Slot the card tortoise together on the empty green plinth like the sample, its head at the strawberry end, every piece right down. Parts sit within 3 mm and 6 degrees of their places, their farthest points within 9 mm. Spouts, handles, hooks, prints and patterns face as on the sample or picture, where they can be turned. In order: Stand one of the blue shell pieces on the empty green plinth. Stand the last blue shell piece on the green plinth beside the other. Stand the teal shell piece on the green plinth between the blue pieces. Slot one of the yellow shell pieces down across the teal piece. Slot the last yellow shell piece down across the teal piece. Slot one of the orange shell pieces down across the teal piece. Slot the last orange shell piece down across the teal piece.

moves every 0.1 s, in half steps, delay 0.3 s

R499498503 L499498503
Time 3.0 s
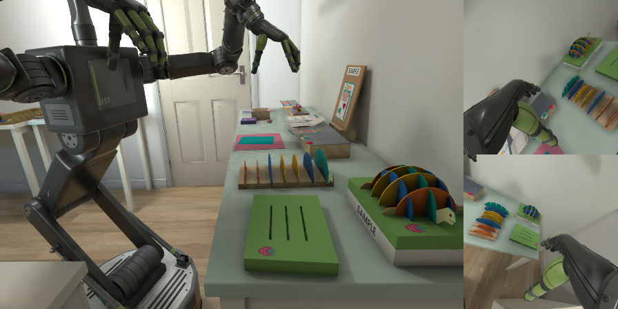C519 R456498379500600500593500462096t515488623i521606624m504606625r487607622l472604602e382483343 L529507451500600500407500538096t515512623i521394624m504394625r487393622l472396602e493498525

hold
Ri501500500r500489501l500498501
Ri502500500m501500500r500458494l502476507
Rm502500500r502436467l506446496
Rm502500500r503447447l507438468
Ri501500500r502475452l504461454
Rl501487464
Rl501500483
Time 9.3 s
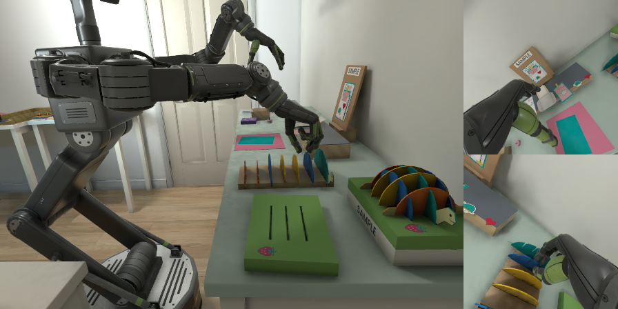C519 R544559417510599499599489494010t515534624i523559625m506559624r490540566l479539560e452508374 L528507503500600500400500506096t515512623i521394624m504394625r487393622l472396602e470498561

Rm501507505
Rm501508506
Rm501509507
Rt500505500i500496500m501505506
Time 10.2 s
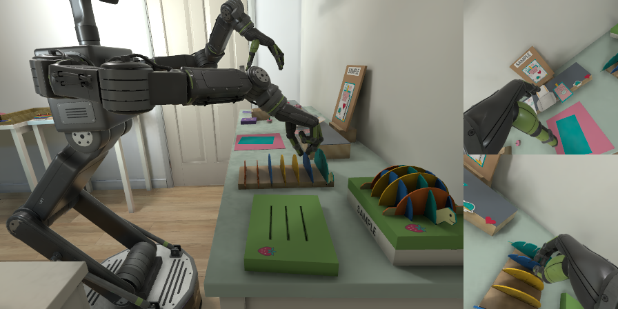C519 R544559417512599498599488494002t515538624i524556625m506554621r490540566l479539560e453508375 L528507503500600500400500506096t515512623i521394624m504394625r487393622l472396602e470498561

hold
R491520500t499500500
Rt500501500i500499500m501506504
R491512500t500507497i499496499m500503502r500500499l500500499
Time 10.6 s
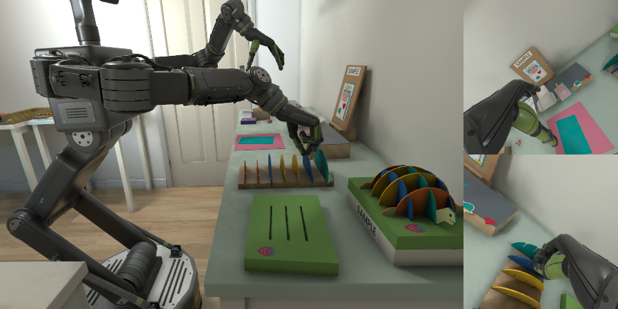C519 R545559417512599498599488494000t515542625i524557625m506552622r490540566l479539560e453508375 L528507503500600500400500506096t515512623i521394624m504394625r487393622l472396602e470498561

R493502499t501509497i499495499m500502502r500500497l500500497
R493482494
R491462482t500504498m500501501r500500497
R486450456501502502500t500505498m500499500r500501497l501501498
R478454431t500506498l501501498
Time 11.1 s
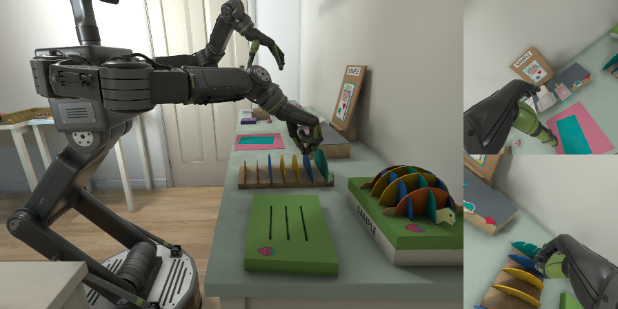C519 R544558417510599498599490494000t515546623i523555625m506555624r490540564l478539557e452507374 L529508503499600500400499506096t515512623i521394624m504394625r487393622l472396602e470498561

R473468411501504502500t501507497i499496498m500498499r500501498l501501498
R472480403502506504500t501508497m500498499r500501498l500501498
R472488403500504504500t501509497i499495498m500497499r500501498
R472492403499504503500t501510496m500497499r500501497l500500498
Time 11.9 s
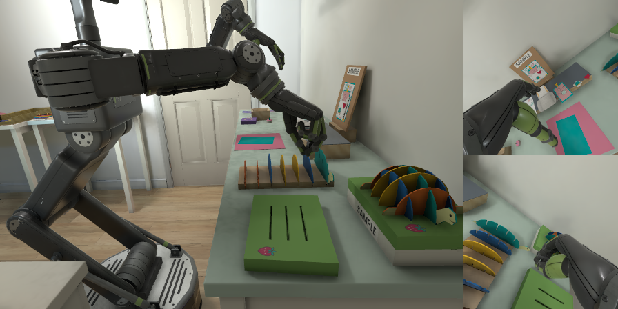C519 R534548382507600498599493488000t515547623i523555625m506554624r490542558l479541553e435503358 L528507503500600500400500506096t515512623i521394624m504394625r487393622l472396602e470498561

R476506421501504502500i500498499
R480512439l501499501
R487516462
R492514484r500499501
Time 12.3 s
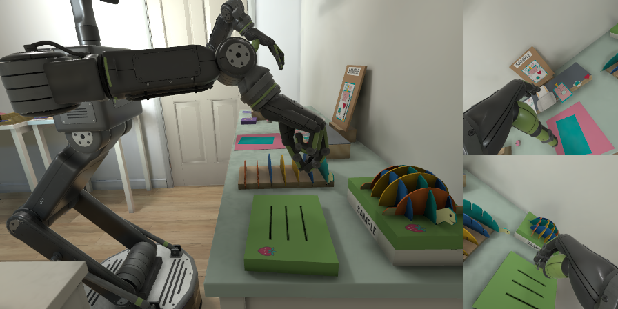C519 R528549362505600499599495485000t515546624i524555626m506556625r490542559l478541554e427504353 L528507503500600500400500506096t515512623i521394624m504394625r487393622l472396602e470498561

R496508495
hold
hold
hold
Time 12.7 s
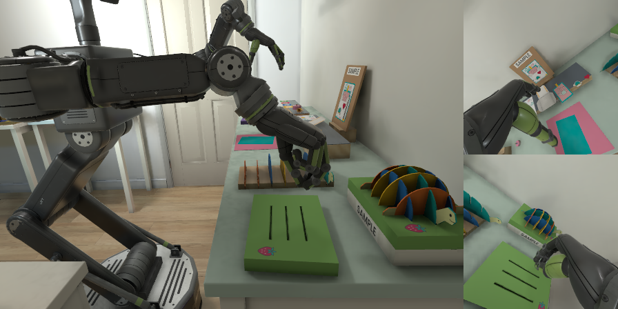C519 R527552356505600499599495485000t515546624i524555625m506556625r490541560l479540554e425505352 L528507503500600500400500506096t515512623i521394624m504394625r487393622l472396602e470498561

R499496503t500500499i499499500l500500501
R499494503t500496500i500501500m500501500r500500502l500500502
Rt500490501i500504500m500503501r500501503
R499492503t500489501i500504500m500504501r500500504
R498486505t500492501r500500502l500500502
R502478513r500500502
R507476534r500499502
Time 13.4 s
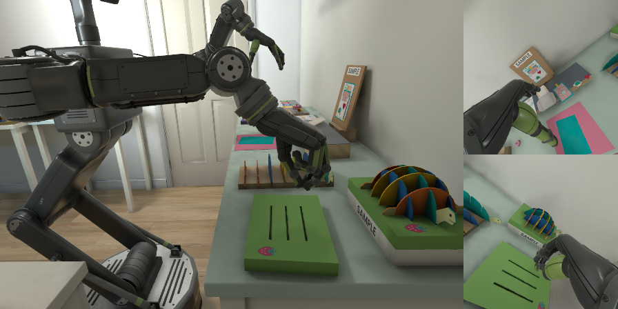C519 R527552356505600499599495485002t515540624i524557625m506558625r490541563l479540556e425504352 L528507503500600500400500506096t515512623i521394624m504394625r487393622l472396602e470498561

R516478561499498498500l500500501
R523484586499496498500l500500501e535488517
R527488600499496498500
R528494606499496498500l501499501
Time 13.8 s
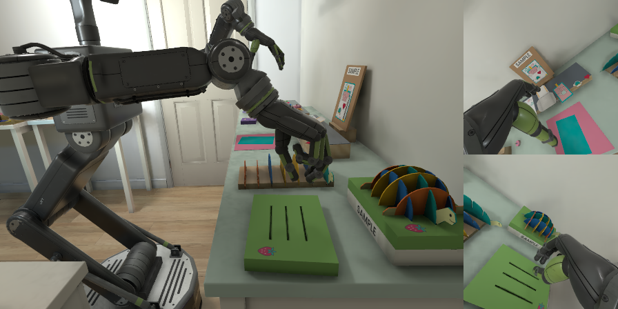C519 R528548361505600499599495485010t515534625i524559625m506560626r490541565l478540558e427503353 L528507503500600500400500506096t515512623i521394624m504394625r487393622l472396602e470498561

R528496606498494496500
R528498606498494496500
R530498605501496497500
R530502605501496497500
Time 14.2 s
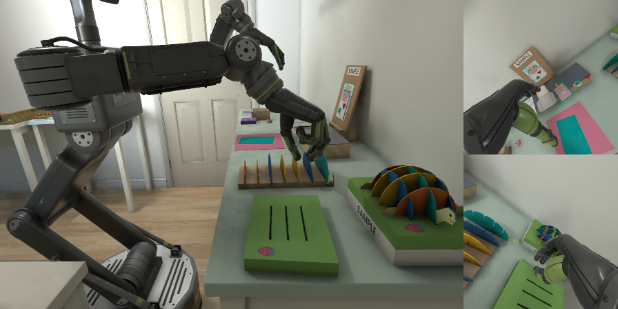C519 R535547382507600499599493488010t515534625i524559625m506560626r490540566l479539559e437502359 L528507503500600500400500506096t515512623i521394624m504394625r487393622l472396602e470498561

R528508602499496498500
R521518587499496498500
R516526567
R510526540501498497500
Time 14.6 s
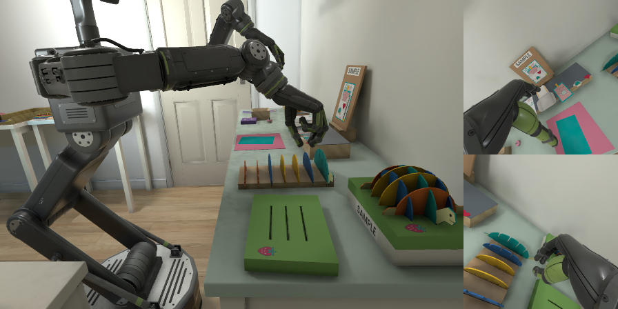C519 R541548404509600499599491492010t515534625i524559625m506560626r490540566l479539559e448503369 L528507503500600500400500506096t515512623i521394624m504394625r487393622l472396602e470498561

R501522517
R497512504
hold
hold
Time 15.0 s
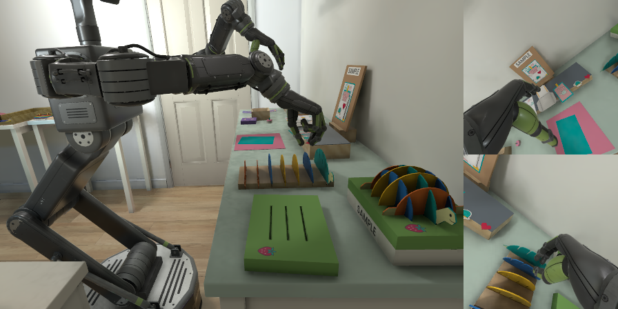C519 R545553416510600499599490494010t515534625i524559625m506560626r490540566l479539559e453505375 L528507503500600500400500506096t515512623i521394624m504394625r487393622l472396602e470498561

hold
R500506500
R500518500498500501500
R498526501
R498526501
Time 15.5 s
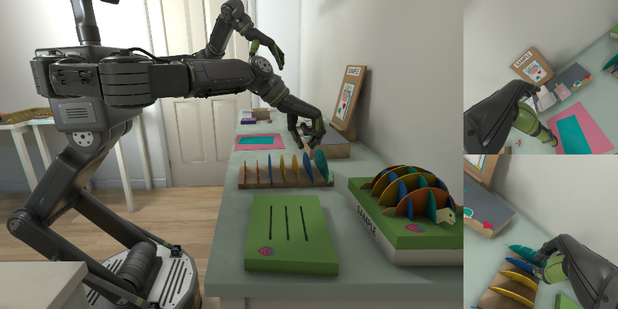C519 R545554417510599499599490494010t515534625i524559625m506560626r490540566l479539559e453506375 L528507503500600500400500506096t515512623i521394624m504394625r487393622l472396602e470498561

R498524501
R498520501
R498510501
hold
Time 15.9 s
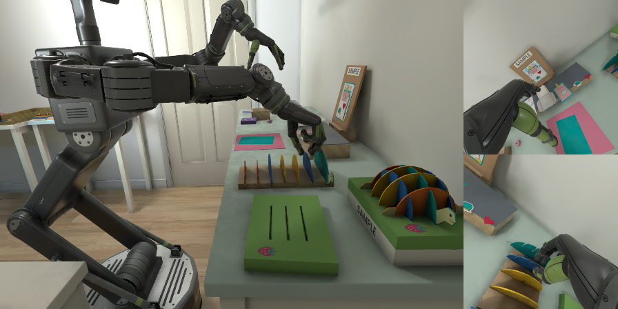C519 R545560417509600498599490494010t515534625i524559625m506560626r490540566l479539559e453508375 L528507503500600500400500506096t515512623i521394624m504394625r487393622l472396602e470498561

hold
Rt500506500i500495500m500494500
hold
Rt500506500i500495500
R497496499t500505500m500499500
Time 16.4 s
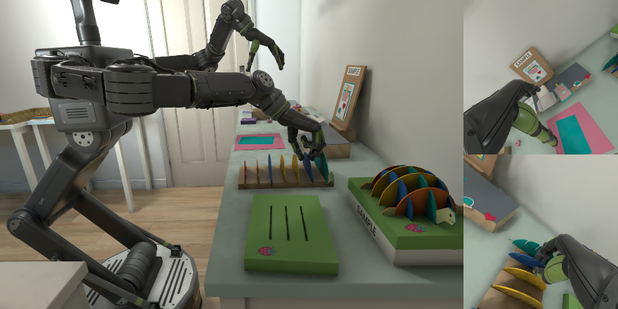C519 R545563417510600498599490494010t515534625i524559625m506560626r490540566l479539559e453509376 L528507503500600500400500506096t515512623i521394624m504394625r487393622l472396602e470498561

Rt500504498i499498499m500497498
Rt501509496i499495498m500495497r500500497l500500498
R498496501t501514494i498492497m500491496
R498488501l501500497
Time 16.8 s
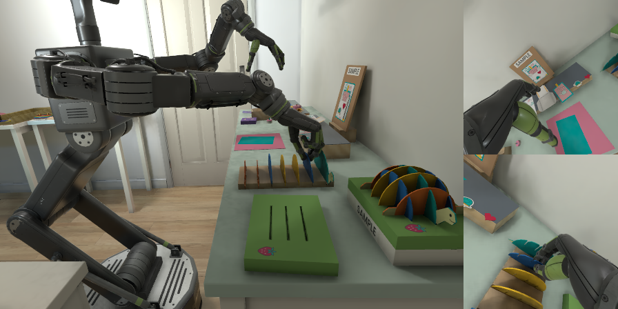C519 R545562417510600498599490494000t515540625i524555626m506556626r490540566l479539559e453509375 L528507503500600500400500506096t515512623i521394624m504394625r487393622l472396602e470498561

R497476499i498492497m499492496r500500497
R496462495l501501497
R493452486i499493497r500500497
R487452458500502500500r499500497l500500498
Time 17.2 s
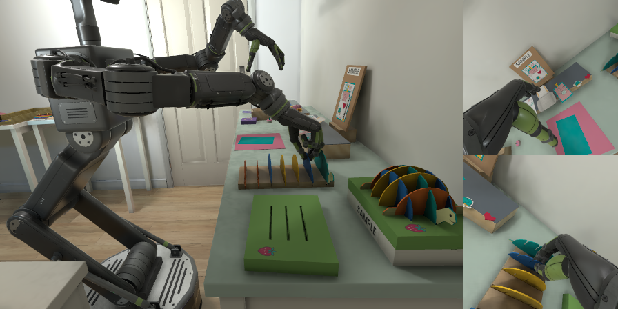C519 R545561417510600498599490494000t515542624i523554625m507554625r491540563l479539557e453508375 L528507503500600500400500506096t515512623i521394624m504394625r487393622l472396602e470498561

R478458431l500500498
R472474412501504502500r500501497l500500498
R471484405501504502500
R471492401499504503500
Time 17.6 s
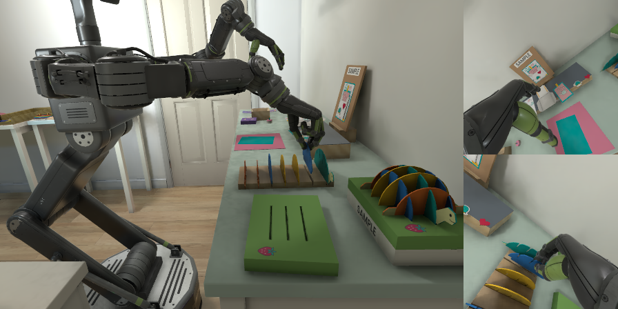C519 R543552410510600498599490493000t515542624i524554625m506554625r490540560l479540554e449504370 L528507503500600500400500506096t515512623i521394624m504394625r487393622l472396602e470498561

R472496403499506503500r499501499l500501499
R471498401502506504500
R470498404502504504500
R470500404499504503500r500501499l500501499
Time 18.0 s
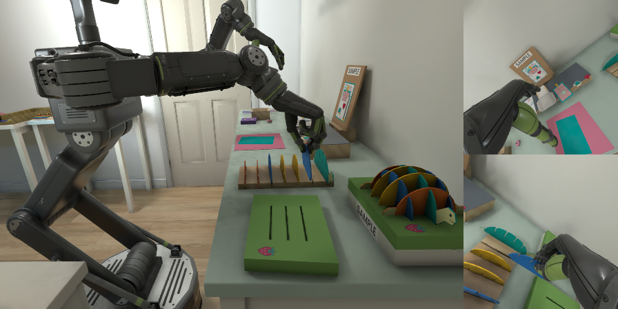C519 R537549389508600498599492490000t515542624i524554625m506554625r491541558l479540552e438504360 L528507503500600500400500506096t515512623i521394624m504394625r487393622l472396602e470498561

R472504407498504501500
R476510421
R481514441500502500500
R487516464
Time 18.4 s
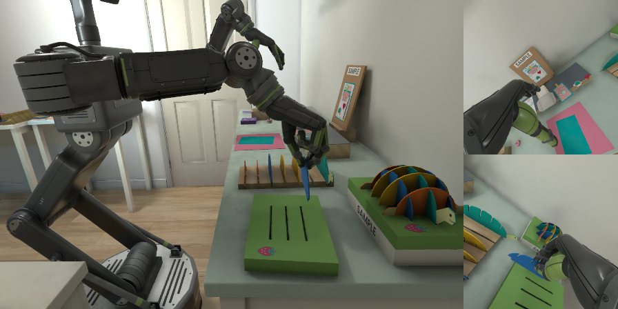C519 R531550368506600498599494487000t515542624i524554625m506554625r490542557l478541551e429504354 L528507503500600500400500506096t515512623i521394624m504394625r487393622l472396602e470498561

R492514484
R496508495
hold
hold
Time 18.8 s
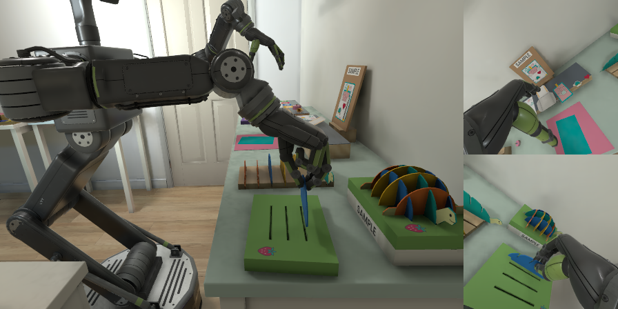C519 R528554356506600498599494485000t515542624i524554625m506554625r490542556l478542551e426505352 L528507503500600500400500506096t515512623i521394624m504394625r487393622l472396602e470498561

hold
R499504503500498500500
R500512504
R500516504e501500502
R499516503e501500502
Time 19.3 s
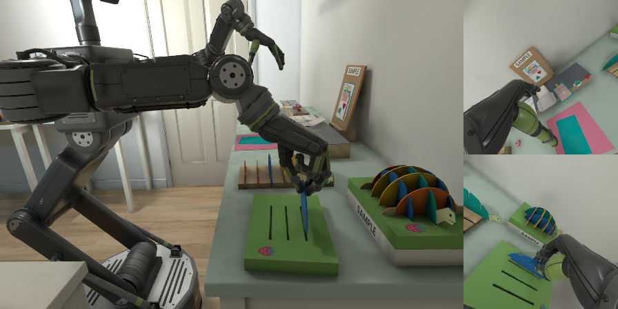C519 R528555356506600498599494486000t515542624i524554625m506554625r490542556l478542551e426506352 L528507503500600500400500506096t515512623i521394624m504394625r487393622l472396602e470498561

R498516501e501506502
R496516502e505506502
R497516504
R499514503
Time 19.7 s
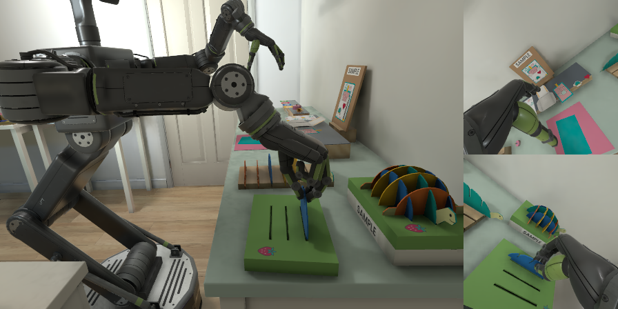C519 R528559356506600498599494486000t515542624i524554625m506554625r490542556l478542551e426506352 L528507503500600500400500506096t515512623i521394624m504394625r487393622l472396602e470498561

R497510504
hold
Rm500494498r500501499
hold
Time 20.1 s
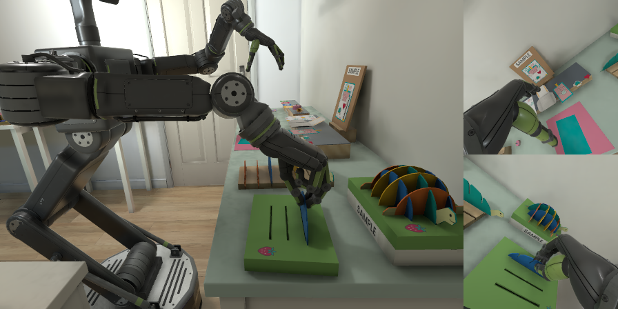C519 R528561356506600498599493486000t515542624i524553625m506553625r490542556l478542551e426507352 L528507503500600500400500506096t515512623i521394624m504394625r487393622l472396602e470498561

Rt502510496i499495498m500496498
R496504502t500503499i500498499m500498499r500500501
R497500504t500499500i500501500m500501500r500499501
R497498504t500497500i500503500m500503500
R497492504t500496500i500504500m499504500
R497482504
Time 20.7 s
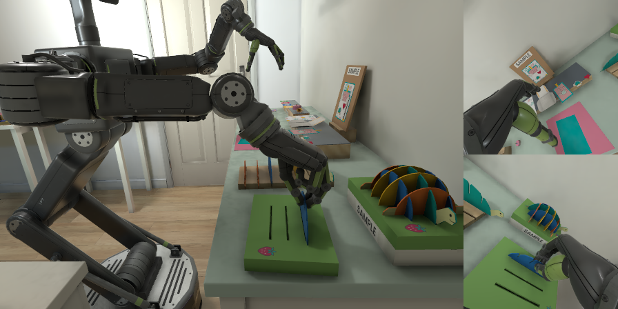C519 R528561356506600498599494486000t515541624i524554625m506554625r490543556l478542551e426507352 L528507503500600500400500506096t515512623i521394624m504394625r487393622l472396602e470498561

R498472505t500497500i500502500m500502500r500500502l500499501
R496462524t500498500i500501500m501501500l500499503
R494456547500498500500t500498500i500501500m501501500r500499506l500499503
R489464576499496498500r500499504l501499506
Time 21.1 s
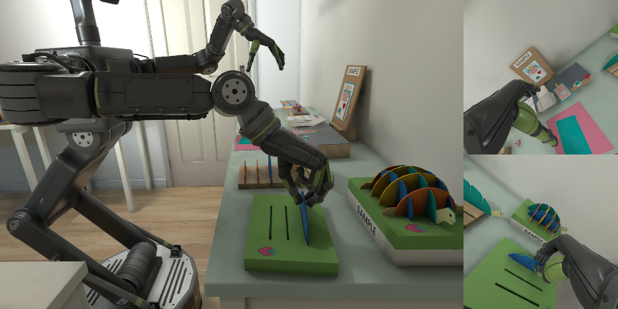C519 R528559356505600498599494486006t515537624i524558625m505558625r490542557l478542551e426506352 L528507503500600500400500506096t515512623i521394624m504394625r487393622l472396602e470498561

R485478600499496498500m500501500l500499504
R484490611500496500500r500500502l500500503
R485496613500496500500r500500502l500500502
R485498613502496499500
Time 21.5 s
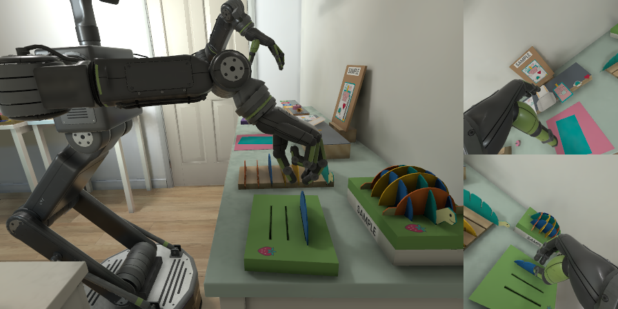C519 R527552368507600498599493488009t514535624i524559625m506559625r490541562l479540556e426504352 L528507503500600500400500506096t515512623i521394624m504394625r487393622l472396602e470498561

R484500611502496499500r500500502
R486500611500496500500r500500502l501500501e541496525
R485504609499496498500
R487508595499496498500l500499501
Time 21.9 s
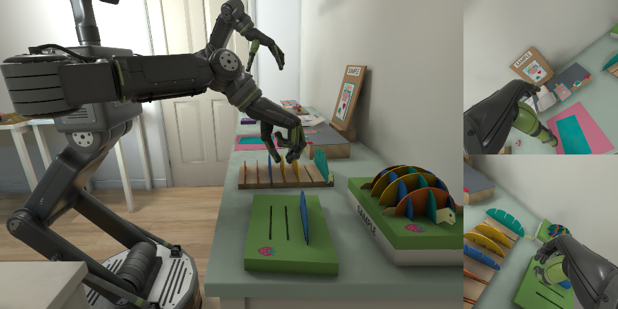C519 R524551392507600499599493491009t515535624i524559625m506559625r490541564l478540558e432504355 L528507503499600500400499506096t515512623i521394624m504394625r487393622l472396602e470498561

R488516577500496500500
R492518548
R494518525
R497510508
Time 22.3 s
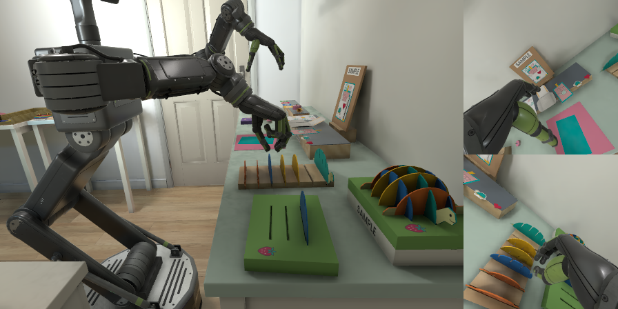C519 R521553413508600498599492493009t515535624i524559625m506559625r490541566l479539559e440505361 L528507503500600500400500506096t515512623i521394624m504394625r487393622l472396602e470498561

hold
hold
hold
R498504501
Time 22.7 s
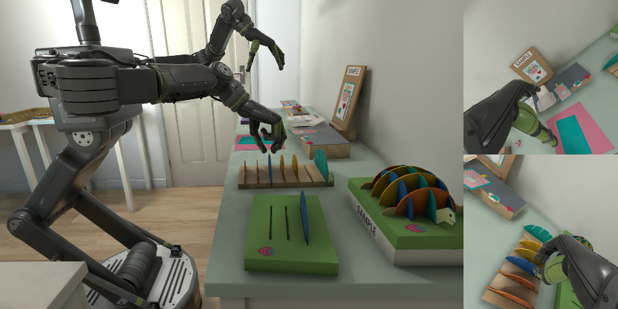C519 R521556418508600498599492494009t515535624i524559625m506559625r490541566l478539560e441506363 L528507503500600500400500506096t515512623i521394624m504394625r487393622l472396602e470498561

R500510500
R498518501
R498520501
R499518503500500500500
R498514501
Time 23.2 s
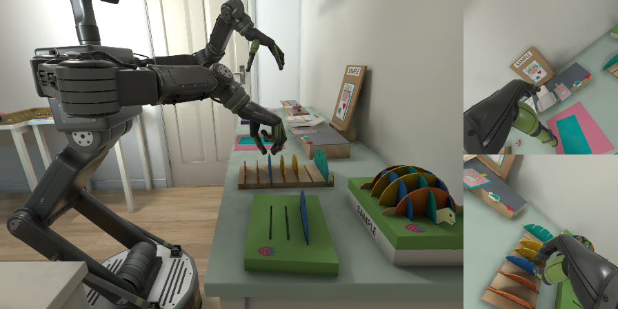C519 R521558418508600499599492494009t515535624i524559625m506559625r490541566l478539560e441507363 L528507503500600500400500506096t515512623i521394624m504394625r487393622l472396602e470498561

R498508501
hold
hold
hold
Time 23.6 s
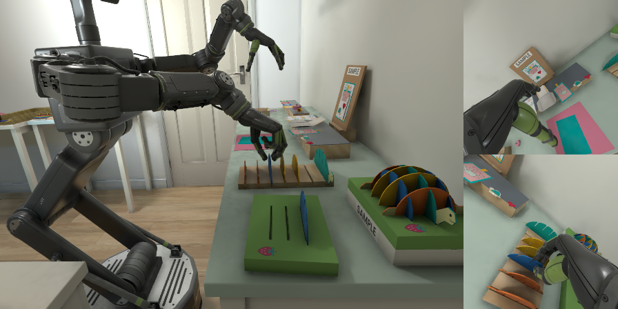C519 R521562418508600499600492494009t515535624i524559625m506559625r490541566l478539560e441509363 L528507503500600500400500506096t515512623i521394624m504394625r487393622l472396602e470498561

Rt500503500i500496500m500495500
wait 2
Rt500503500i500496500m500495500
Ri500496500m500495500
Rt500503500i500496500m500496500
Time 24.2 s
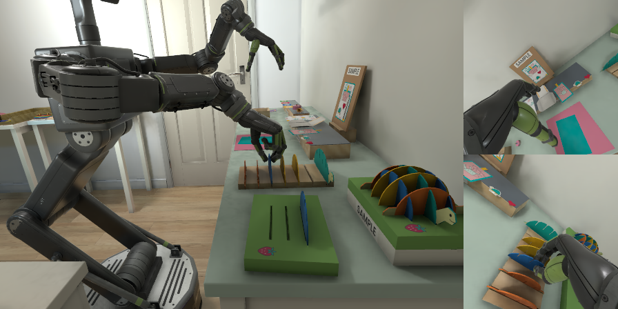C519 R521562418508600499600492494003t515537624i524556625m506555625r490541566l478539560e442509363 L528507503500600500400500506096t515512623i521394624m504394625r487393622l472396602e470498561

Rt501502499i499500500m500499499
Rt501509497i498498499m500497498r500500498l501501498
Rt502514494i498496497m500495496r500500497
Rt502514495i499494497m499493496l501501497
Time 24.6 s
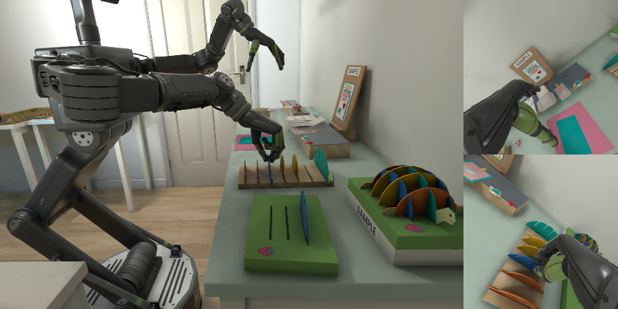C519 R521562418508600499599492494000t515538624i524552625m506552626r490541566l478539560e442509363 L528507503500600500400500506096t515512623i521394624m504394625r487393622l472396602e470498561

Rt502514495i499494497m499492496r500500497
R496496502t501513496r500500497l500500498
R496490502l500500498
R498482501r499500497l500500498
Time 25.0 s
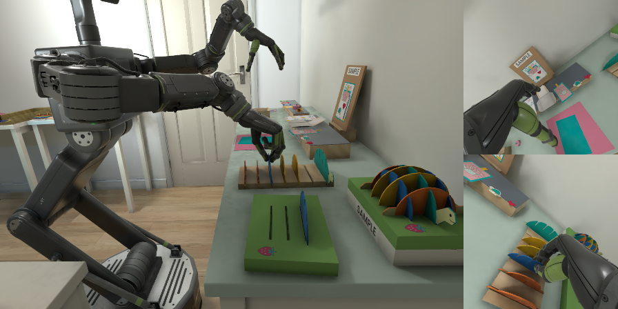C519 R521562418508600499600492494000t515540623i524553625m506553625r490541563l479540557e442509363 L528507503500600500400500506096t515512623i521394624m504394625r487393622l472396602e470498561

R497470493
R495460480i499494498r500501497l500501498
R494458454500502500500
R488468424501504502500
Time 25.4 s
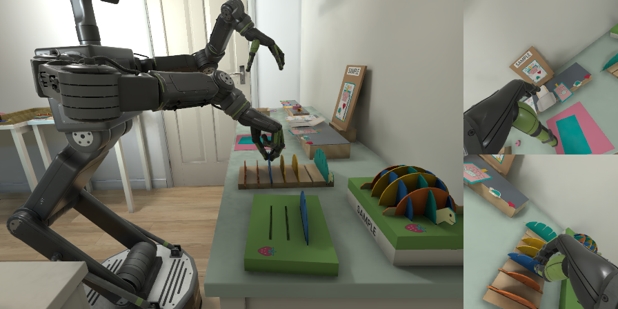C519 R521560418508600499599492494000t515540624i523553624m506553625r490541560l479540555e441508362 L528507503500600500400500506096t515512623i521394624m504394625r487393622l472396602e470498561

R485482403501504502500t501513495r500501498l500501498
R485490394500504500500
R484494392500506500500
R484496392501506502500
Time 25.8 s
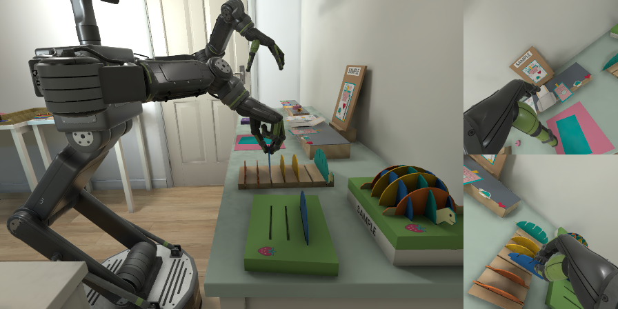C519 R519553406507600499599493492000t515540624i524553625m506552625r490541558l478541553e432505356 L528507503500600500400500506096t515512623i521394624m504394625r487393622l472396602e470498561

R485498394
R485500394498504501500
R485500403498506501500
R487502416
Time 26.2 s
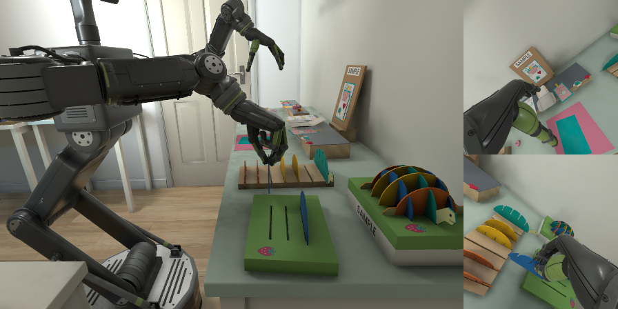C519 R516552382506600499599494489000t515540624i524553625m506552625r490542556l478542551e420504349 L528507503500600500400500506096t515512623i521394624m504394625r487393622l472396602e470498561

R491504438
R493506461
R496504482
hold
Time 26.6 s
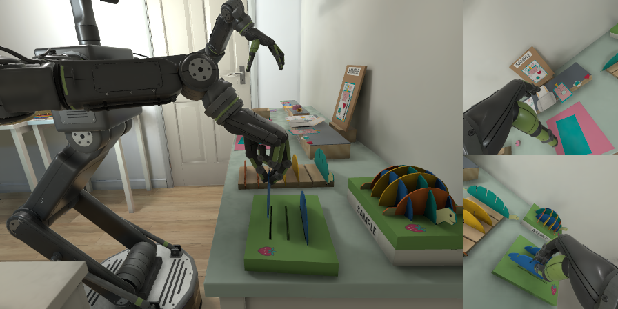C519 R513554362506600498599494486000t515540624i524553625m506552625r490542556l478542551e412504347 L528507503500600500400500506096t515512623i521394624m504394625r487393622l472396602e470498561

hold
hold
hold
hold
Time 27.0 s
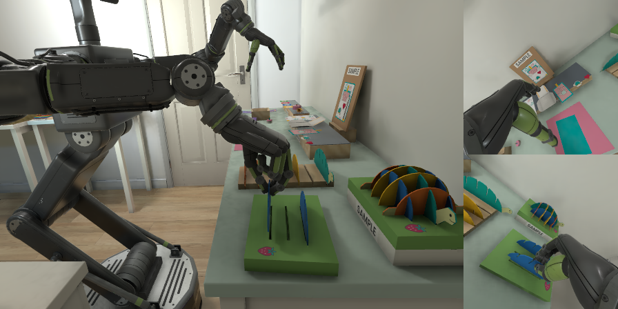C519 R513555358506600498599494486000t515540624i524553625m506552625r490542556l478542551e412504347 L528507503500600500400500506096t515512623i521394624m504394625r487393622l472396602e470498561

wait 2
R500504504
R502510504497498499500
R501516502
R500516500499498498500
R498516501e504498500
R498516501
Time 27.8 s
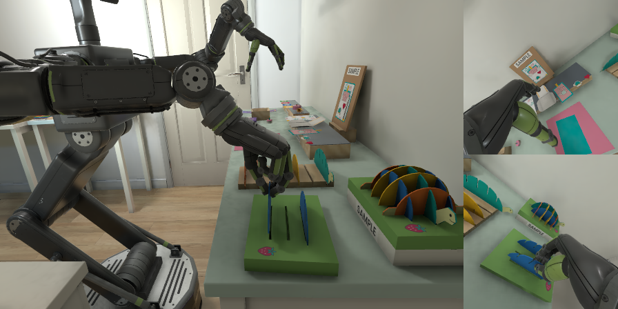C519 R513556358506600497599494487000t515540624i524553625m506552625r490542556l478542551e412505347 L528507503500600500400500506096t515512623i521394624m504394625r487393622l472396602e470498561

R498518505
R499518507
R499518507
hold
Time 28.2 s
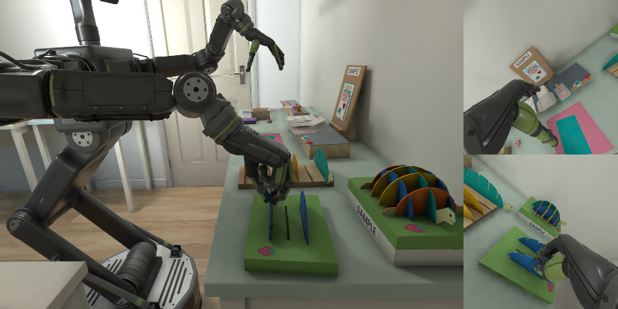C519 R513560357507600497599492487000t514541624i524553625m506552625r490542556l478542551e412505347 L528507503500600500400500506096t515512623i521394624m504394625r487393622l472396602e470498561

R496516506
hold
Rt501509497i499496499m500494497r499501500
R495504504t500503499i500499500m500498499r500501500
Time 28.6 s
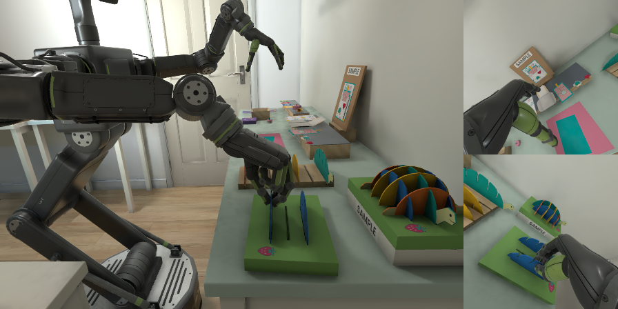C519 R514561358507600497599492488000t514541623i524553625m506552625r490542556l478542551e413505347 L528507503500600500400500506096t515512623i521394624m504394625r487393622l472396602e470498561

R495500504t500499500i500501500m500501500r500499500
R497498504t500497500i500503500m500503500r500499500
R499494503t500496500i500504500m500504500
R499486503
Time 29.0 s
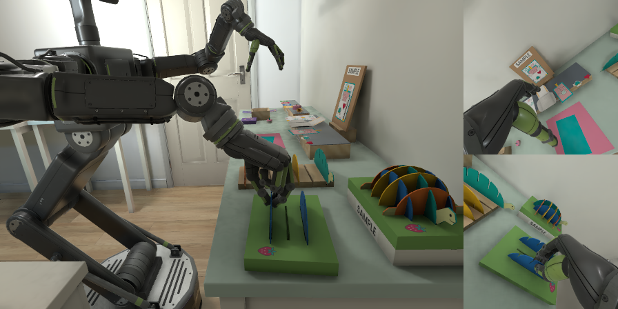C519 R514561358507600497599493488000t514540624i524553625m507553625r490543556l478542551e412505347 L528507503500600500400500506096t515512623i521394624m504394625r487393622l472396602e470498561

R498474505m500504500r500500501l500500501
R509464518i500502500r500500503l501498503
R523460535t501499500r500499503l500499503
R539468559501498502500t501499501r500499507l501498505
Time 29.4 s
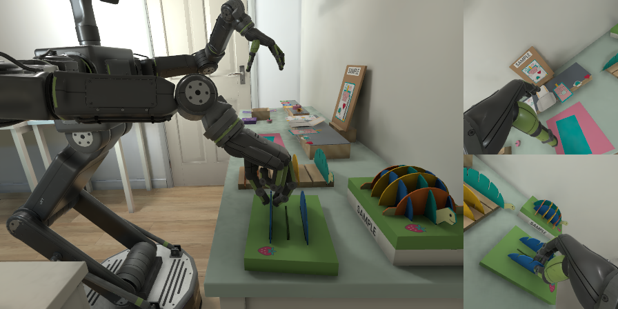C519 R514559358506600497599493488006t514536624i524557625m507557625r490542556l478542551e412505347 L528507503500600500400500506096t515512623i521394624m504394625r487393622l472396602e470498561

R552480577500498504500i500501500
R561490586500498504500l500500503
R562496588499496503500t500499500r500500502l500500502
R559496587501496502500r500500502l500500502
